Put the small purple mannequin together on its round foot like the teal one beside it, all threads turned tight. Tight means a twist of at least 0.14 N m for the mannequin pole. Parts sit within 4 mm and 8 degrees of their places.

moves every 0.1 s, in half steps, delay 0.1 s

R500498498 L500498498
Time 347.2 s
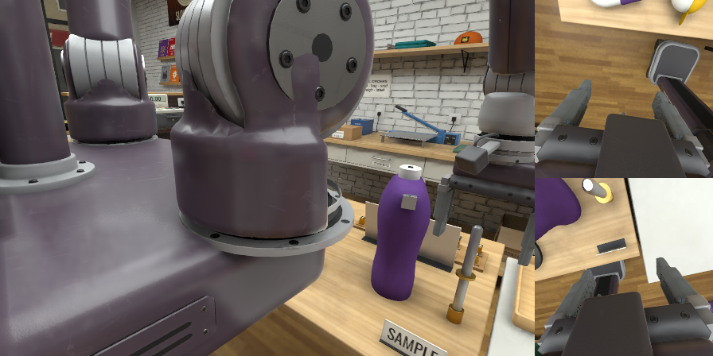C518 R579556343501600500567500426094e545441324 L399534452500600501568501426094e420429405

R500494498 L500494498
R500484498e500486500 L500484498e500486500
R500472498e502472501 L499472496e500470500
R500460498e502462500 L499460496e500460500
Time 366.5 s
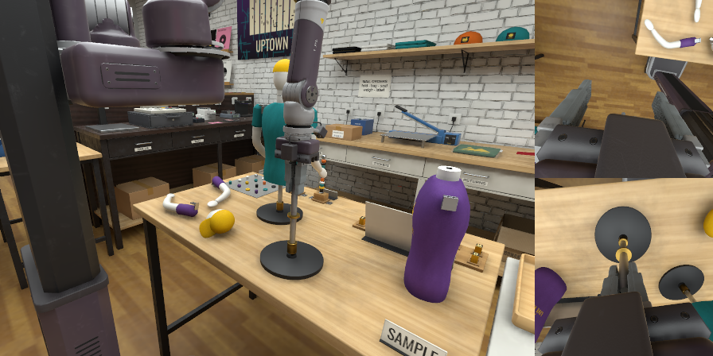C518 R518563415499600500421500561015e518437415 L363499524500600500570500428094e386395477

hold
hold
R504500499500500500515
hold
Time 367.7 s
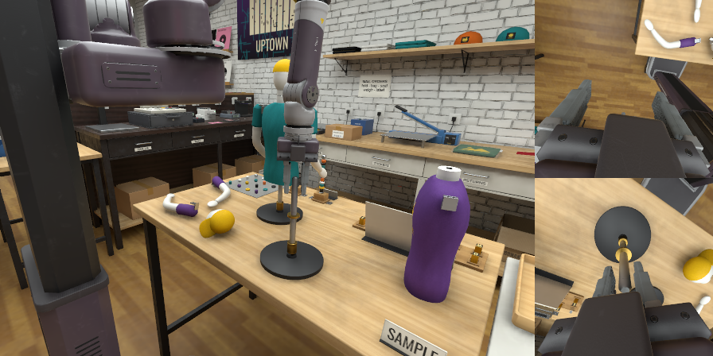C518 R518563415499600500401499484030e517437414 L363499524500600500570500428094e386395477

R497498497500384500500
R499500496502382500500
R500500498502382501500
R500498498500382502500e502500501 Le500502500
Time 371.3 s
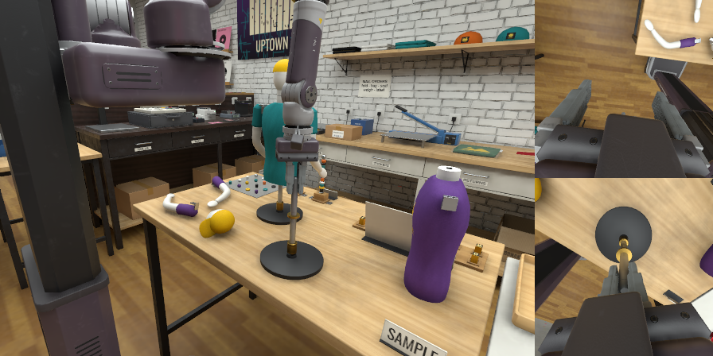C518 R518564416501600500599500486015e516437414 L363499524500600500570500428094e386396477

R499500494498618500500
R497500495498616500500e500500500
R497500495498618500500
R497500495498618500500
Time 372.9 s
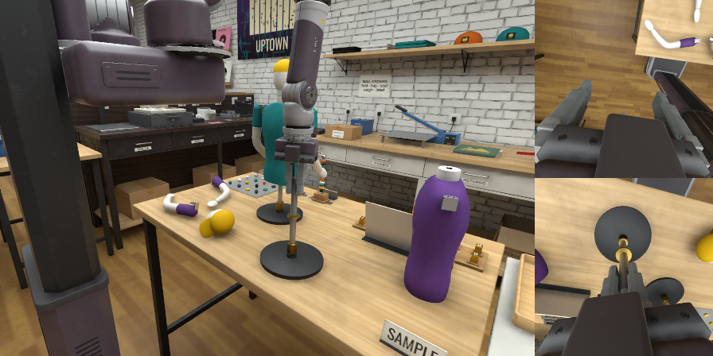C518 R518564415500600501415500553015e518437415 L363499524500600501570501428094e386396477

hold
hold
hold
R500500498500500502515
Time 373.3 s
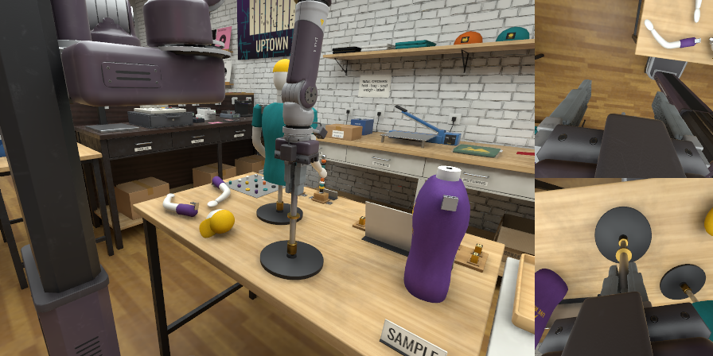C518 R518564415500600500421500561015e518437415 L363499524500600500570501428094e386396477

hold
hold
hold
R499498496500472500500
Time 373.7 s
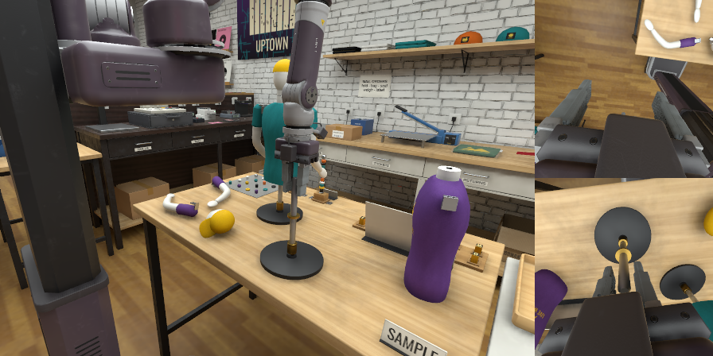C518 R518564415499600500421499561030e519437415 L363499524500600500570501428094e386396477

R499498496500426500500
R500498498502394501500
R500500498502382501500
R501500498502382500500
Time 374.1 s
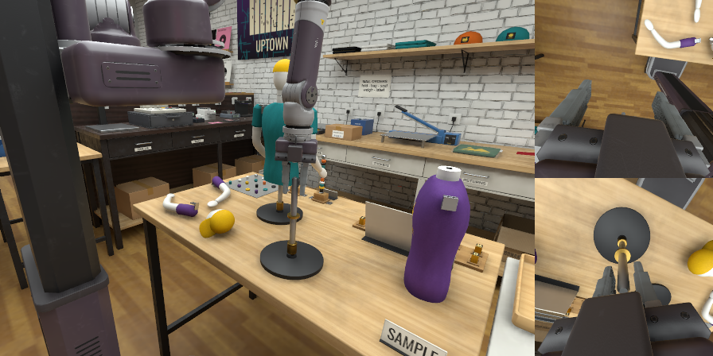C518 R518564415499600500400499496030e518437415 L363499524500600500570501428094e386396477

R501498498500382500500
R501498498500382502500
R500500498502382501500
R500500498502382501500
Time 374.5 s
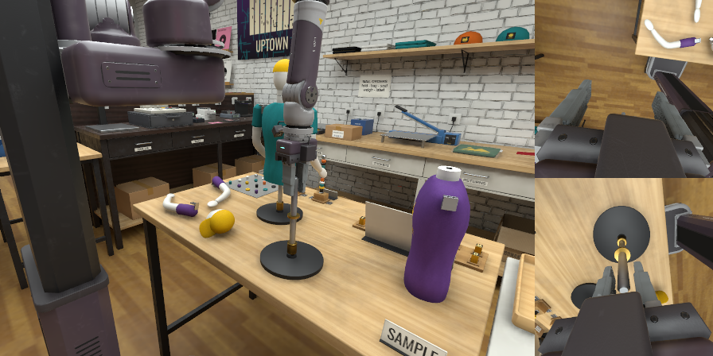C518 R518564415499600500441499420030e517437414 L363499524500600500570501428094e386396477

R500498498502382500500e493500498
R500498498502382500500
R501500498500382500500e500500502
R501500498500382500500
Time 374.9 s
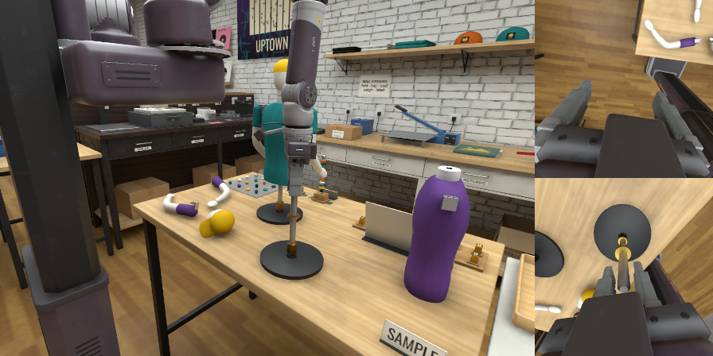C518 R518564415500600500526500403030e516437413 L363499524500600500570501428094e386395477

R500500498500382502500
R500498498502382501500
R499498496502382501500
R499500496502382500500e500500502 Le500502500
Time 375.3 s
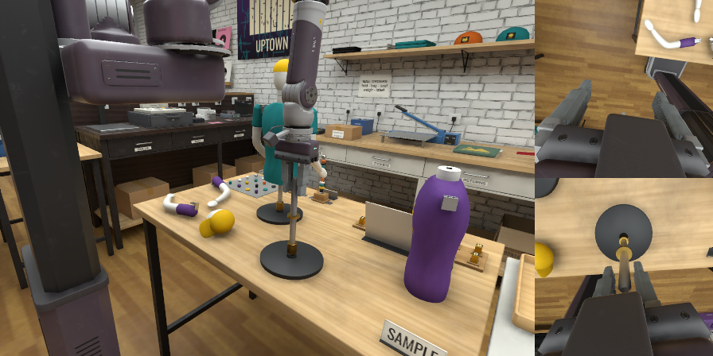C518 R518564415500600500592500460030e516437413 L363499524500600500570500428094e386395477

R500500498502382500500
R500498498500382500500
R501498498500382500500
R500500498502382500500
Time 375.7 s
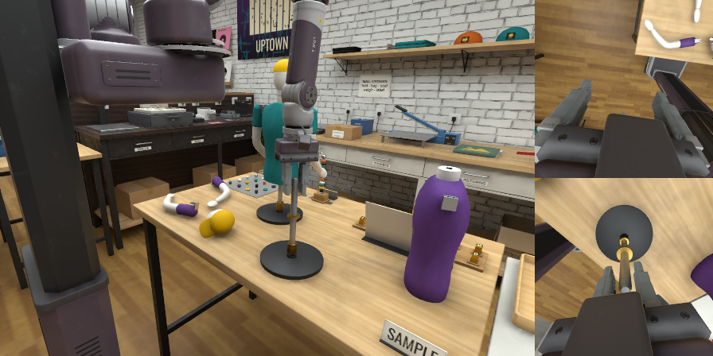C518 R518564415500600500589500546030e516437413 L363499524500600500570501428094e386395477

R500500498502382501500
R500498498500384502500
R500498498502382500500e487500491
R500498498502382500500
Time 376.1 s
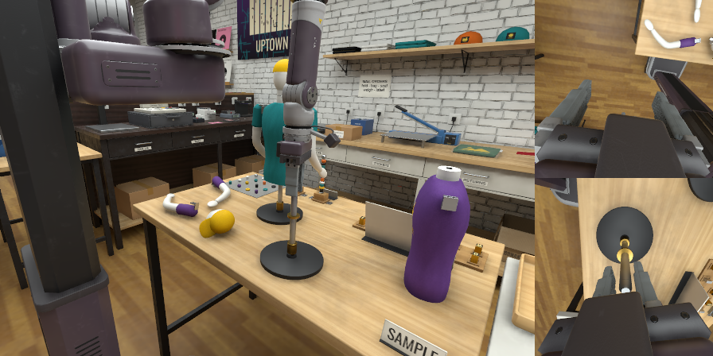C518 R518564415499600500519500598030e514438412 L363499524500600500570501428094e386395477

R500500498502382500500
R500500498502408500469
R501498498500458500500
R501498498
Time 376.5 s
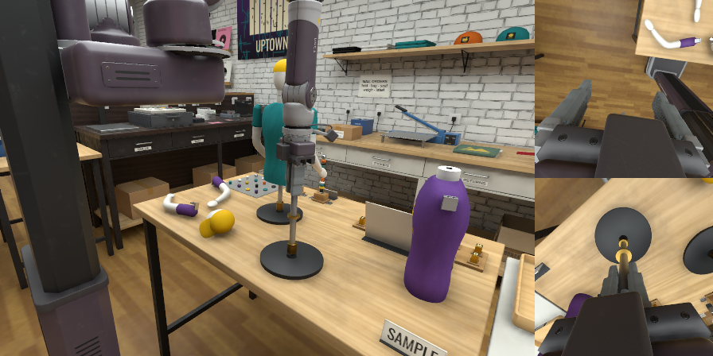C518 R518564415500600500457500590015e512438410 L363499524500600500570501428094e386396477

R500498498500500500500
R500498498500528500500
R501498498500574500500
R501498498500608500500e522498515 Le500502500
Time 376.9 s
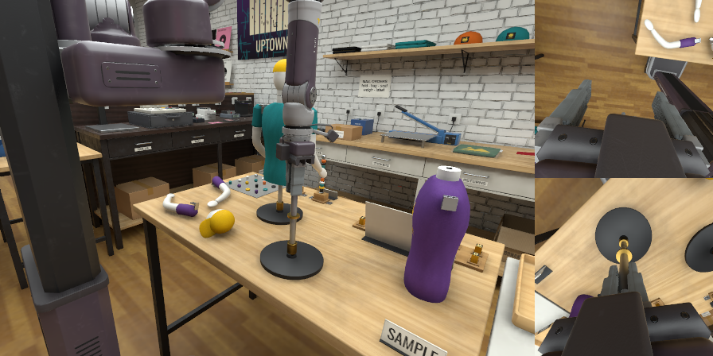C518 R518564415500600500481499598015e512438410 L363499524500600500570501428094e386396477

R501498498498618500500
R501498496498618500500
R501498496498618500500
R500498494498618500500
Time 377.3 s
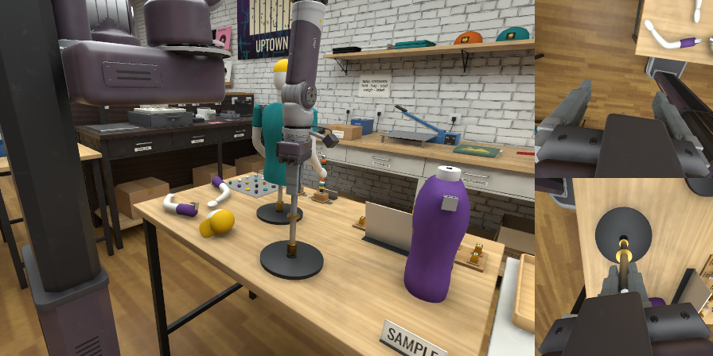C518 R518564416500600501564499577015e516438413 L363499524500600500570500428094e386396477

R500498494498618500500
R500498494498618500500
R498498492498620500500
R498498492498620500500
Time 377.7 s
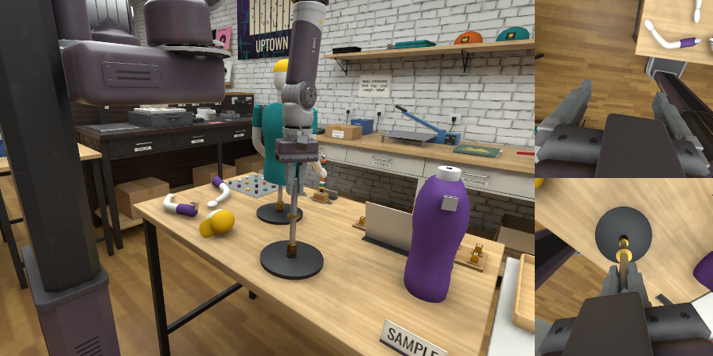C518 R518564416501600501600499498016e516438414 L363499524500600500570500428094e386396476

R498498492498618500500
R496498493498618500500
R496498493498618500500
R496498493498618500500e500500500
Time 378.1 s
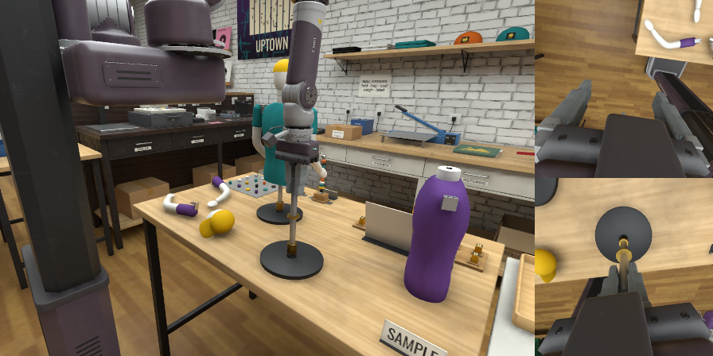C518 R518564416501600501561500420015e516438413 L363499524500600500570501428094e386396476

R494498493497618503500e500500502
R494498493497618503500e500500500
R494498493498618500500e498500500
R495498495498618500500e499500502
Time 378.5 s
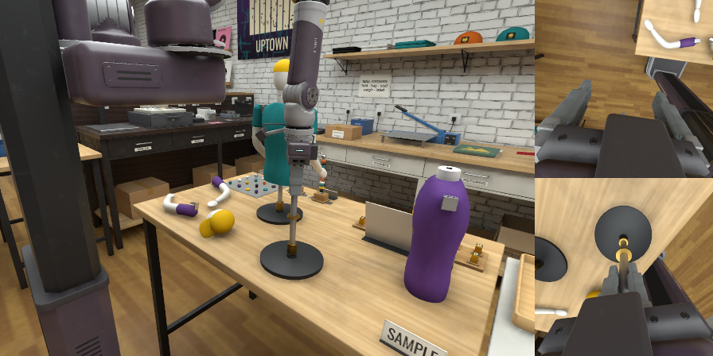C518 R518564415500600500476500403016e516438413 L364499524500600500570501428094e386396476

R495498495496618501500
R495498497496618501500e504500507 Le500502500
R495498497496618501500
R495498497496618501500
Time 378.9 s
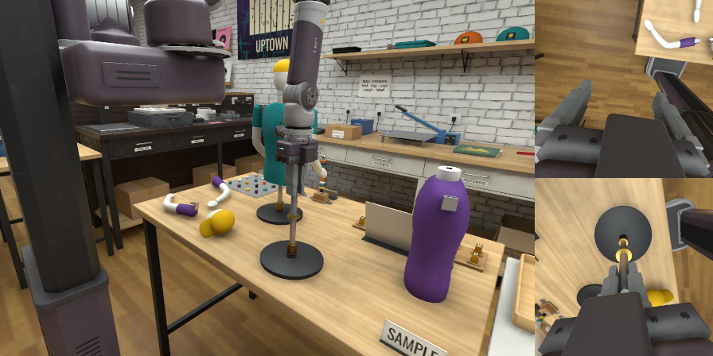C518 R518564415500600501409500459016e517438413 L363499523500600500570501428094e386396476

R496498499497618503500e508500508 Le500502500
R496498499499618502500
R498498499499616502500
R498498499499590502500
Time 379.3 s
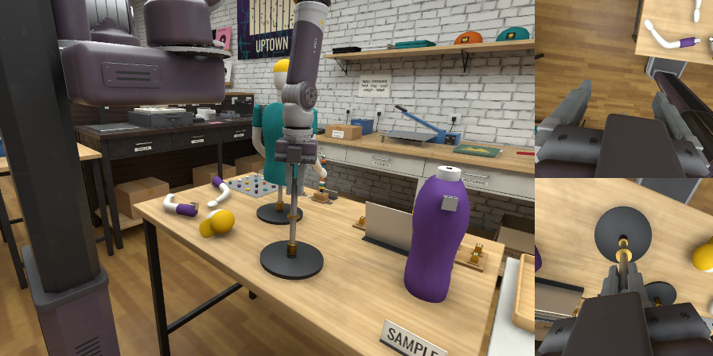C518 R518564415500600501411500545016e518438415 L363499523500600500570501428094e386396476

R498498499499544502500
hold
hold
R500498498500498502515
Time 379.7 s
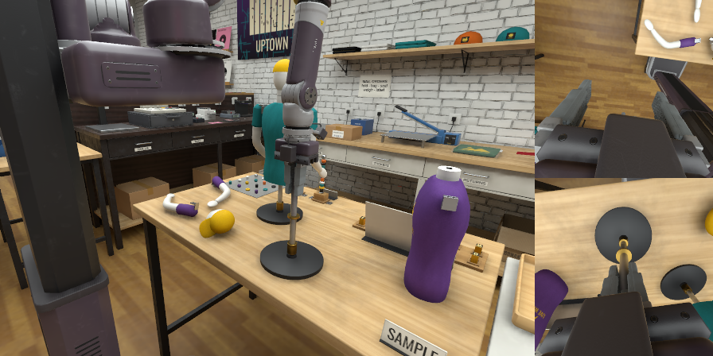C518 R518564415500600500421500562016e518438415 L363499524500600500570501428094e386396476

hold
hold
hold
R500500498500492500500
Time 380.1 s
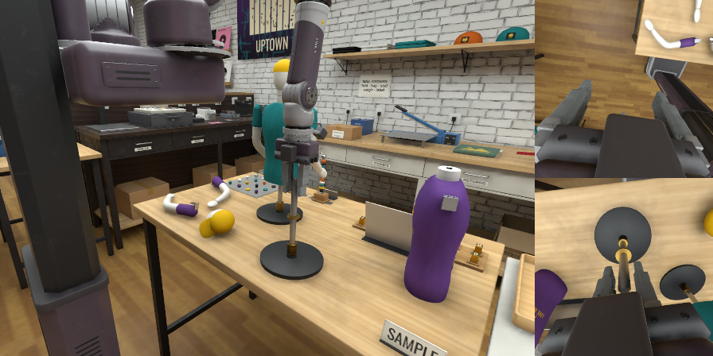C518 R518564415499600500421499561031e519438415 L363499524500600500570500428094e386396476

R500500498500450500500
R499500496500406502500
R499500496502386501500
R501498498502382501500
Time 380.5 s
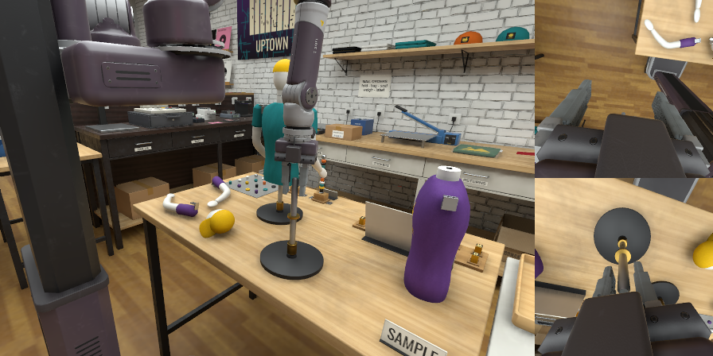C518 R518564415499600500400499507031e518438415 L363499524500600500570501428094e386396476

R501498498502382500500
R500500498502384500500
R500500498500382502500
R501498498500380502500
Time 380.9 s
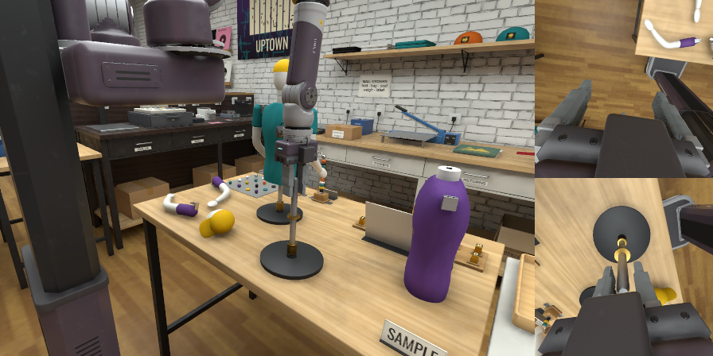C518 R518564415499600499432499427031e517438414 L363499524500600500570501428094e386396476

R499498496502382501500
R500500498502382500500
R501500498502382500500
R500498498502382501500e505500503 Le500500498
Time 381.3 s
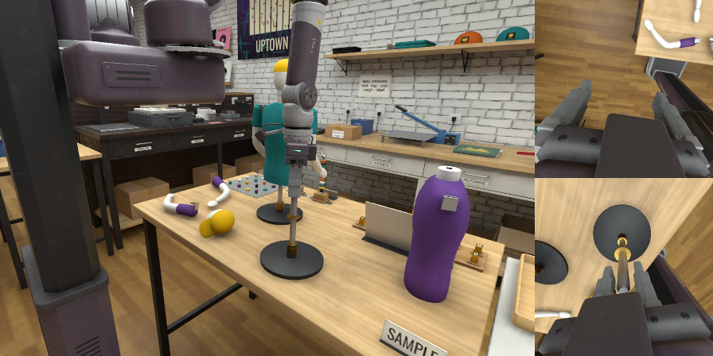C518 R518564415500600500515500401031e515438413 L363499524500600500570501428094e386396476

R500498498500382502500
R500500498500384500500e500500502
R501500498502382500500
R500500498502382500500
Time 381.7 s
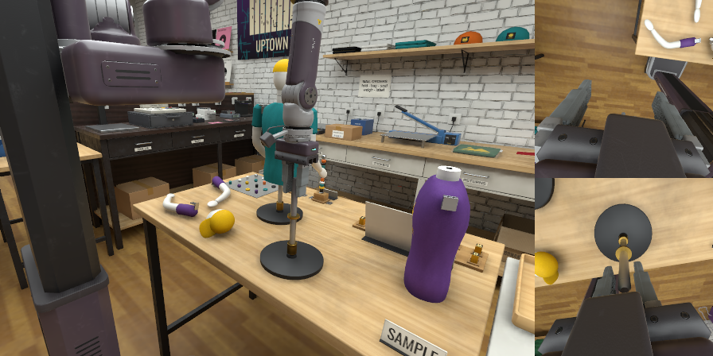C518 R518564415500600500587500450031e516438413 L363499524500600500570501428094e386396477

R500498498502382500500
R500498498500382500500
R500498498500382502500
R500498498500382502500
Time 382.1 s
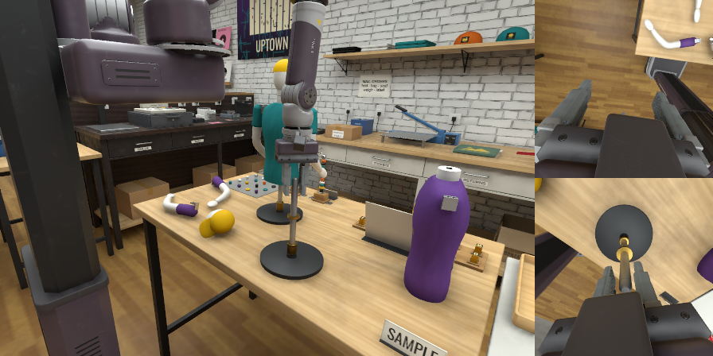C518 R518564415500600500593500537031e516438413 L363499524500600500570501428094e386396477

R501500496502384500500
R500500498502384500500e497500495
R500498498502382501500
R500498498502382501500
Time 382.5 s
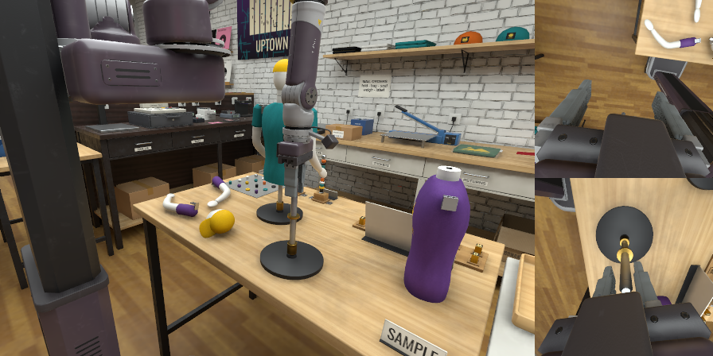C518 R518564415499600500530500595031e515438412 L363499524500600500570501428094e386396477

R500500498502382500500
R500500498502390500469
R500498498500434500500
R500498498500478500500
